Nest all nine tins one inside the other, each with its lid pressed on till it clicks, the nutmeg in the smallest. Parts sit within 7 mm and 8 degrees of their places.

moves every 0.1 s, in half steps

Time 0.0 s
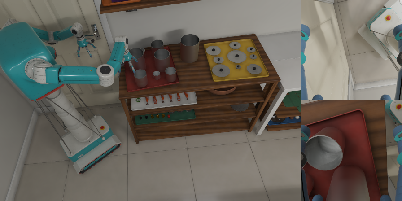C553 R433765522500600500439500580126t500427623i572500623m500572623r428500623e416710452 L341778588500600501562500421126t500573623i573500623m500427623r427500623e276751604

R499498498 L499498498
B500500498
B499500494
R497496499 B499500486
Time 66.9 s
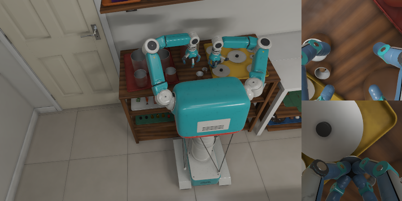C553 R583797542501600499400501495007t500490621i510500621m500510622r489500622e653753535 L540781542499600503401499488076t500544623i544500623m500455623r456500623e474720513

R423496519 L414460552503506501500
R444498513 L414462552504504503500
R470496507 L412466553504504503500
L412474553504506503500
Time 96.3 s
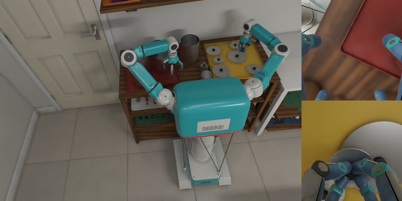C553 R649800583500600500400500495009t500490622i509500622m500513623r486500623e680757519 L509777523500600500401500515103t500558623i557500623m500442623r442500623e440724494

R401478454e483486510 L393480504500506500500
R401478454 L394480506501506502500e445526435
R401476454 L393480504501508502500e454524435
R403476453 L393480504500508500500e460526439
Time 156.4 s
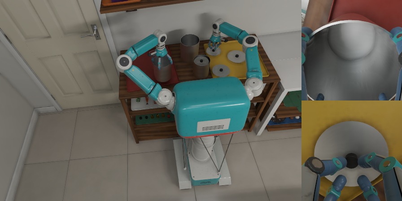C553 R597804599498600501400498496025t500482623i520500623m500520623r481500624e638752538 L490770534500600500404500527124t500568624i569500624m500431623r432500624e435726489

R500534496503500501500t500514493i480500490m500480489r520500489 Li438506495m499559497r562506495
R498514496t500502499i496500499m500497499r503500499 Li438506495m499559498r562506495
R501506497t500506498i494500498m500494498r507500498 Li438506495m499559498r562506495
Ri496500499m500495499 Li438506495m499559498r562506495
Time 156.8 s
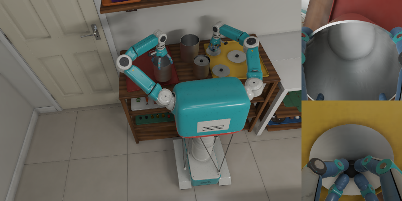C553 R597809599498600502400498496015t500485623i514500622m500514621r486500622e639754538 L490770534500600500404500527124t500568624i569500624m500431623r432500624e435726489

Ri495500498 Li438506495m499559498r562506495
Li438506495m499559498r562506495
Li438506495m499559498r562506495
Li438506495m499559498r562506495
R501502497 Li438506495m499559498r562506495
R501490497 Li438506495m499559498r562506495
R497466495 Li438506495m499558498r562506495
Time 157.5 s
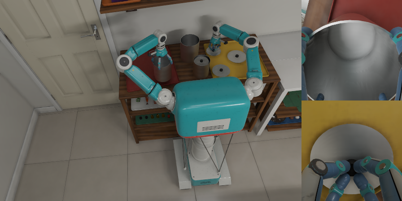C553 R597807598498600502400498496010t500489621i513500621m500512622r488500622e639754538 L490770535500600500404500527124t500568624i569500624m500431623r432500624e435726489

R495430489i496500498m500495497r506500497e492460493 Li438506495m499558498r562506495
R491404480t500502499i494500497m500493497r507500497 Li438507495m499558498r562506495
R486400469499500498500t500503498i493500496m500492496r508500496 Li438507495m499558498r562507495
R478408457t500504498i492500496m500491496r510500495 Li438507495m499558498r562507495
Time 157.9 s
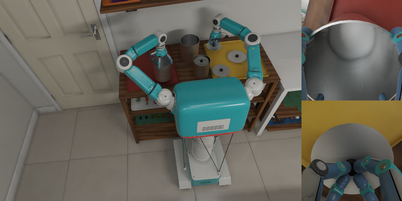C553 R595791595498600502400498496010t500489621i513500621m500512622r488500622e638745536 L490770534500600500404500527124t500568624i569500624m500431623r432500624e435726489

R466420443t500505497i490500495m500490494r511500494 Li438507495m499558498r562507495
R460434428t500506497i489500494m500488494r512500493 Li438507495m499558498r563507495
R456444421t500507496i488500493m500487492r513500492e507458481 Li438507495m499558498r563507495
R455456418t500508496i487500493m500486492r515500492e505462482 Li438507495m499558498r563507495
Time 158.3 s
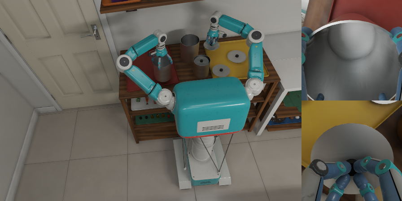C553 R585775579499600501400499496009t500490621i513500621m500512622r488500622e639736532 L490770534500600500404500527124t500568624i569500624m500431623r432500624e435726489

R450470413t500509495i486500492m500485491r516500491e502470486 Li438507495m499558498r562507495
R450484408i484500491m500484490r517500490e499478489 Li438507495m499558498r562507495
R448494408t500510494i483500490m500483489r518500489e493480490 Li438507495m499558498r562507495
R448498409500498500500t500511493i482500489m500481488r519500488 Li438507495m499558498r562507495
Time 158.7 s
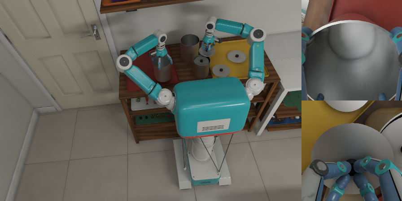C553 R574773562499600501400499496009t500490621i512500621m500512622r488500622e639730529 L490770534500600500404500527124t500568624i569500624m500431623r432500624e435726489

R448496409t500512493i481500488m500480487r520500487 Li438507495m499558498r562507495
R454498416t500513492i480500487m500479486r521500486 Li438507495m499558498r562507495
R461500432i479500486m500478485r522500484 Li438507495m499558498r562507495
R474500455t500514491i478500485m500477484r523500484 Li438507495m499558498r562507495
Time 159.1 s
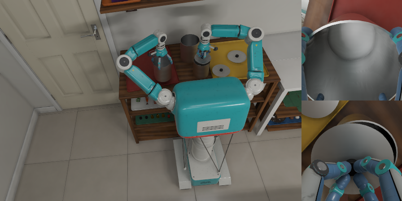C553 R563773544499600501400499495009t500490621i512500621m500512622r488500622e635727528 L490770534500600500404500527124t500568624i569500624m500431623r432500624e435726489

R488498479t500515490i477500484m500476483r524500483 Li438507495m499558498r562507495
Ri476500483m500475482r525500481 Li438507495m499558498r562507495
R501496497t500516489i475500482m500474481r526500480 Li438507495m499558498r562507495
Rt500517488i474500481m500473480r527500479 Li438507495m499557498r562507495
R501498497501500497500 Li438507495m499557498r562507495
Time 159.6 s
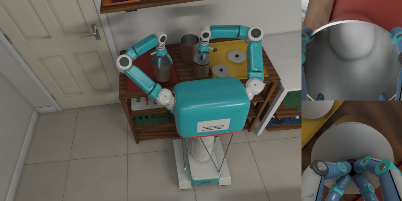C553 R562773542499600501400499495009t500490621i512500621m500512622r488500622e634726528 L490770534500600500404500527124t500568624i569500624m500431623r432500624e435726489

R500504496506500495500e493490494 Li438507495m499557498r562507495
R498510496509500496500e493490494 Li438507495m499557498r562507495
R500514496505500497500 Li438507495m499557498r562507495
R502516499500500500500 Li438507495m499557498r562507495
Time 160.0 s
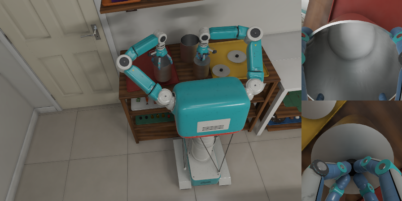C553 R562776542502600505400502495009t500490621i512500621m500512622r488500622e632725528 L490770534500600500404500527124t500568624i569500624m500431623r432500624e435726489

R500516500496500500500 Li438507495m499557498r562507495
R500522500494500501500i473500480m500472479r528500478 Li438507495m499557498r562507495
R500530500492500502500 Li438507495m499557498r562507495
R502534499492500502500t500518487m500472478r529500477 Li438507495m499557498r562507495
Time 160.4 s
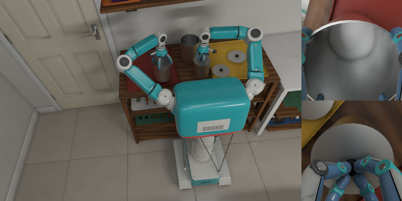C553 R562776542499600502400499495009t500490621i513500621m500512622r488500622e633727528 L490770534500600500404500527124t500568624i569500624m500431623r432500624e435726489

R502536499t500519486i471500478m500471477r530500476 Li438507495m499557498r562507495
R499532498t500521485i469500475m500469474r532500474 Li438507495m499557498r562507494
R501498502500500500500t500522483i467500472m500467471r534500471 Li437507495m499557498r562507494
Li437507495m499557499r562507495
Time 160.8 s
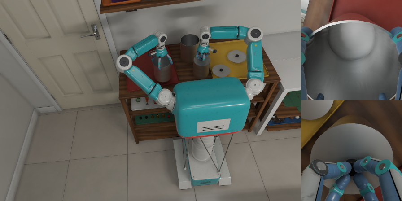C553 R562776542499600501400499495009t500490621i512500621m500512622r488500622e634727529 L490770535500600500404500527124t500568624i569500624m500431623r432500624e435726489

Li437508495m499557499r562508495
Li438508495m499557499r562508495
Li437508495m499557499r562508495
Li437508495m499557499r562508495
R501500497t500517488i473500479m500472478r528500478 Li437508495m499557499r562508495
R501502497t500503497i489500493m500489493r511500493 Li437508495m499557499r562508495
Rt500491502i506500501m500506501r494500501 Li437508495m499557499r562508495
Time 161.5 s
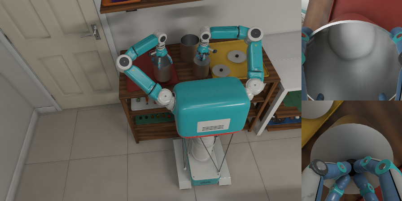C553 R562776543499600502400499495009t500490620i513500621m500512621r488500621e634727529 L490770534500600500404500527125t500568624i569500624m500431623r432500624e435726489

Rt500488503i510500502m500511502r490500502 Li437508495m499557499r562508495
Rt500487503i512500502m500512502r488500502 Li437508495m499556499r562508495
R499500498t500493501i509500502m500511502r488500502 Li437508495m499556499r562508495
R499502498499500498500i503500501m500504501r495500501 Li437508495m499556499r562508495
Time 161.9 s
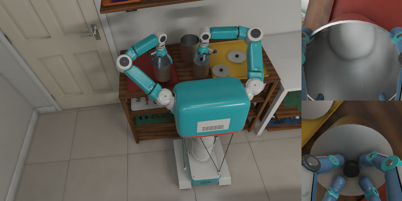C553 R562777542499600501400499495033t500477623i523500623m500523623r476500623e634727529 L490770534500600500404500527125t500568624i569500624m500431623r432500624e435726489

R501508497496500497500t500501500m500501500r499500500 Li437508495m499556499r562508495
R501508497t500501500m500499500r502500500 Li437508495m499556499r562508495
Li437508495m499556499r562508495
Rm500498500 Li437508495m499556499r562508495
Ri499500500r503500500 Li437508495m499556499r562508495
Rt500502501i497500500m500497500r504500500 Li437508495m499556499r562508495
Rt500504500i494500500m500489500r511500500 Li437508495m499556499r562508495
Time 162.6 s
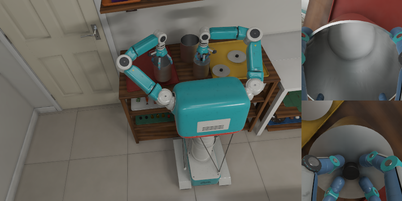C553 R562778542500600500400500495030t500479623i522500623m500522623r477500624e633728529 L490770534500600500404500527125t500568624i569500624m500431623r432500624e435726489

R502500499t500505500m500494500r506500500 Li437508495m499556499r562508495
Rt500506500i494500500m500494500r507500500 Li437508495m499556499r562508495
R500502496t500505500i494500500m500495500r508500499 Li437508495m499556499r562508495
Rt500503499i495500498m500494498r508500497 Li437508495m499556499r562508495
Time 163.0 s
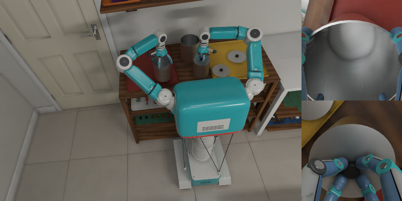C553 R562778543500600500400500495019t500484624i516500624m500516624r482500624e633728529 L490770534500600500404500527125t500568624i569500624m500431623r432500624e435726489

Rt500515491i477500486m500476485r526500485 Li437508495m499556499r562508495
Rt500525481i465500471m500464470r534500472 Li437508495m499556499r562508495
Rt500525481i465500471m500465470r534500472 Li437508495m499556499r562508495
Rt500527480i464500468m500463467r536500470 Li437508495m499556499r562508495
Rt500528478i462500464m500461463r538500466 Li437508495m499556499r562508495
Rt500529477m500461462r538500465 Li437508495m499556499r562508495
Li437508495m499556499r562508495
Ri462500464 Li437508495m499556499r562508495
Li437508495m499556499r562508495
R501492497 Li437508495m499555499r562508495
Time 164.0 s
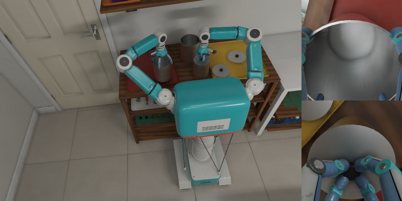C553 R562778542500600500400500495015t500486622i514500622m500514622r486500622e633728529 L490770535500600500404500527125t500568624i569500624m500431623r432500624e435726489

R501484497 Li437508495m499555499r562508495
R505470497 Lt500461502i437508495m499555499r562508495
R514458498 Li437508495m499555499r562508495
R539456499 Li437509495m499555499r562508495
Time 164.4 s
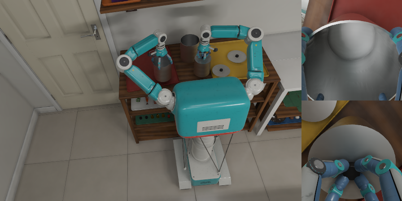C553 R565773542500600499400500495015t500486622i514500622m500514622r486500622e634727529 L490770534500600500404500527125t500568624i569500624m500431623r432500624e435726489

R564464501e559486483 Li437509495m499555499r562509495
R584474500e577492479 Li437509495m499555499r562509494
R595480500e583502479 Li437509495m499555499r562509494
R599484500e587508474 Li437509495m499555499r562509494
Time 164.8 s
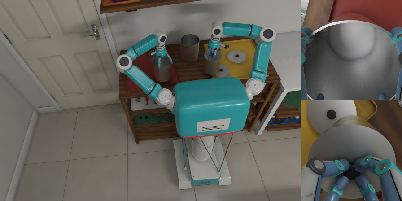C553 R583769543500600500400500495015t500486622i514500622m500514622r486500622e650726524 L490770535500600500404500527125t500568624i569500624m500431623r432500624e435726489

R601486499e587510468 Li437509495m499555499r562509494
R599488500e582512463 Li437509495m499555499r562509494
R598488501m501460462r538500466e578512459 Li437509495m499555499r562509494
R590488499m501461462e569512459 Li437509495m499555499r562509494
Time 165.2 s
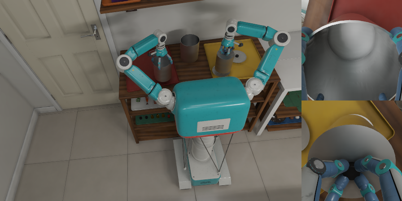C553 R605768543499600500400499495015t500486622i514500622m500514622r486500622e668729516 L490770535500600500404500527125t500568624i569500624m500431623r432500624e435726489

R581490499m501460462e557514462 Li437509495m498555499r562509494
R562492500m501460462e543512469 Li437509495m498555499r562509494
R544492499m501460462e529508477 Li437509495m498555499r562509494
R523490498m501460462e514502487 Li437509495m498555499r562509494
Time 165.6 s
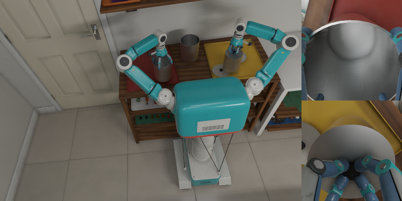C553 R618768543500600500400500495015t500486622i514500622m500514622r486500622e678731509 L490770535500600500404500527125t500568624i569500624m500431623r432500624e435726489

R507490497m501460461 Li437509495m498555499r562509494
R501492497m502460461 Li437509495m498555499r562509494
Rm502460461 Li437509495m498555499r562509494
Rm502460461 Li437509495m498555499r562509494
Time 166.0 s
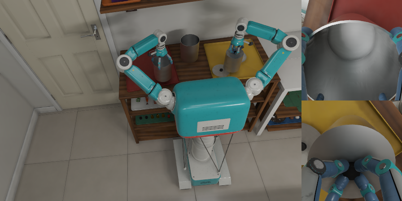C553 R618768543500600500400500495015t500486622i514500622m500514622r486500622e679732508 L490770535500600500404500527125t500568624i569500624m500431623r432500624e435726489

Rt501529477m502460461 Li437509495m498555500r562509495
Rt501529477m502460461 Li437509495m498555500r562509495
Rt501529477m502460461 Li437509495m498554500r562509495
Rt501529477m502460461 Li437509495m498555499r562509494
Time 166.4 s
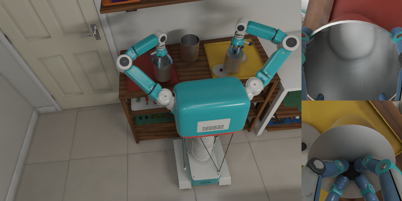C553 R618768543500600500400500495015t500486622i514500622m500514622r486500622e679732508 L490770535500600500404500527125t500568624i569500624m500431623r432500624e435726489

Rt501529477m502460461 Li437509495m498555500r562509495
Rt501529477m502460461r538499466 Li437509495m498554500r562509495
Rt501529477m502460461 L514498498i437509495m498554500r562509495
Rt501529477m502460461 L540498501i437509495m498554500r562509495
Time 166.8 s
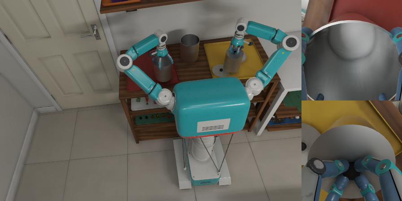C553 R618768543500600500400500495015t500486622i514500622m500514622r486500622e679732508 L493770535500600500404500527125t500568624i569500624m500431623r432500624e436726490

Rt501529477m502460461 L568498503i437509495m498554500r562509495
Rt501529477i461499463m502460461r538499467 L589498507i437509495m498554500r562509495e558478548
Rt501529477m502460461 L600498506i437509495m498554500r562509495e568474550
Rt501529477m502460461r537499467 L602498505i437509495m498554500r562509495e574478549
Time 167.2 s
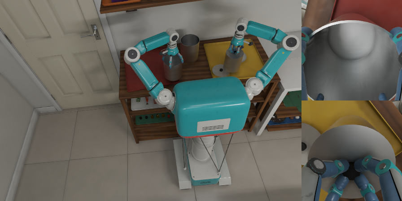C553 R618768543500600500400500495015t500486622i514500622m500514622r486500622e679731508 L512771536500600500404500527125t500568624i569500624m500431623r432500624e447722500

Rt501529477i461499463m502460461r537499467 L599498504i437509495m498554500r562509495e577484546
Rt501529477i461499463m502460461r537499467 L600500506i437509495m498554500r562509495e581486541
Rt501529477i461499463m502460461r537499467 L602500505i437509495m498554500r562509494e585490540
Rt501529477i461499463m502460461r537499467 L602498505i437509495m498554500r562509494e587492534
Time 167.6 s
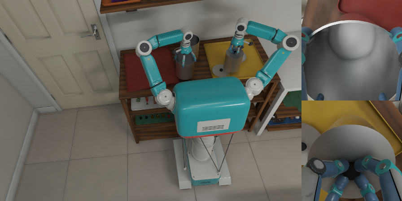C553 R618768543500600500400500495015t500486622i514500622m500514622r486500622e679731508 L534771538500600500404500527125t500568624i569500624m500431623r432500624e465719509

Rt501529477i461499463m502460461 L600498506i437509495m498554500r562509494e591496528
Rt501529477i461499463m502460461 L598500507i437509495m498554500r562509494e591500524
Rt501529477i461499463m502460461r537499468 L593506505i437509495m498554500r562509494e585506520
Rt501529477i461499463m502460461r537499468 L579516503i437509495m498554500r562509494e574510516
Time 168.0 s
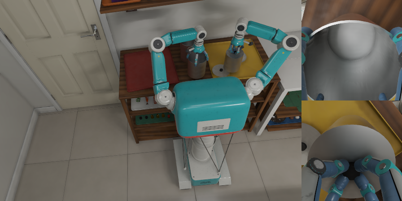C553 R618768543500600500400500495015t500486622i514500622m500514622r486500622e679731508 L555773539500600500404500527125t500568624i569500624m500431623r432500624e485719514

Rt501529477i461499463m502460461r537499468 L554526501i437509495m498554500r562509494
Rt501529477i461499463m502460461r537499468 L522526501i437509495m498554500r562509494
Rt501529477m502460461r537499468 L504518498i437509495m498554500r562509494
Rt501529477m503460461r537499468 Li437509495m498554500r562509494
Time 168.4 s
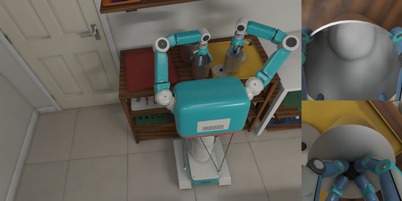C553 R618768543500600499400500495015t500486622i514500622m500514622r486500622e679731508 L560778539500600500404500527125t500568624i569500624m500431623r432500624e492721516

Rt501529476i461499462m503460460r537499468 Li437510495m498554500r564509494
Rt501529476i461499462m503460460r537499468 Li437510495m498554500r563510494
Rt501529476i461499462m503460460r537499468 Li437510495m498554500r562510494
Rt501529476i461499462m503460460r537499468 Li437510495m498554500r562510494
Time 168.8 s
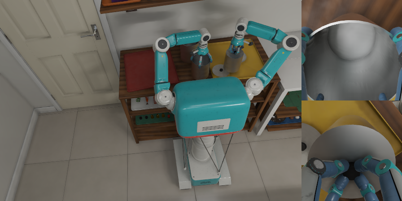C553 R618768543500600500400500495014t500486621i514500622m500514622r486500622e679731508 L560778539500600500404500527125t500568624i569500624m500431623r432500624e492721516

Rt501529476i461499462m503460460r537499468 Li437510495m498554500r563510494
Rt501529476i461499462m503460460r537499468 Li437510495m498554500r563510494
Rt501529477i461499462m503460461r537499469 L499500498t500474503i457504502m499535504r543504502
Rt501529477i461499462m503460461r537499469 Lt500494502i490502503m500508503r510502503
Rt501529477i461499462m503460461r537499469 L499502498t500501500i501500500m500499500r499500500
Rt501529477i461499462m503460461r537499469 Lt500502500i502500500m500498500r498500500
R495488498t501529477i461499462m503460461r537499469 Lt500503500i502500500m500498500r498500500
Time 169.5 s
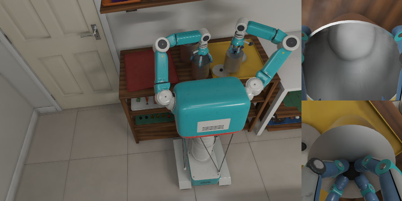C553 R618768543500600500400500495014t500486621i514500622m500514622r486500622e679731508 L560778539500600500404500527126t500571623i571500623m500428623r429500623e492721516

R486474498t501529477i461499462m503460461r537499469 Lt500505499i504500499m500496499r496500499
R473454495t501529477i461499462m503460461r537499469 L496490497t500508496i507500496m500493496r493500496
R461436492t501529476m503460460r537499469 L489462496t500507496i507500496m500493496r493500496
R452422492t501529476i461499461m503460460r537499469 L471440496t500503497i504500497m500497497r496500497
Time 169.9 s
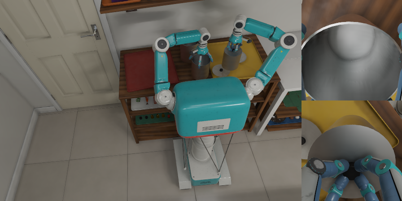C553 R613761542500600499400500495014t500486621i514500622m500514622r486500622e674728511 L559776539500600500404500527126t500579620i578500620m500421620r423500620e491721516

R446412492t501529476i461499461m503460460r536499469 L437448492i501500499m500500499r498500499e443476478
R441410492t501529476i461499461m503460460r536499469e434450509 L407468491t500499500e416482476
R436412490t501529476i461499461m503460460r536499469e428442497 L393484489e402494475
R429422489t501529476i461499461m503460460r536499469e423448496 L390492488e400504472
